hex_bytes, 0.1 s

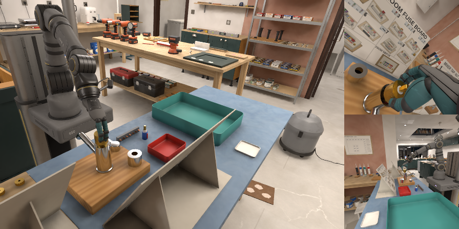R -197 385 561, -1 100 0, 49 0 -87, 34, tips 13 16 104, 20 64 106, 5 63 106. Base. Camera 560, 3 47 88, 100 -6 0

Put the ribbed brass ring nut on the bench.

80080080080A804644C6781187E7CE7F67C07EA8027C27DC800800800
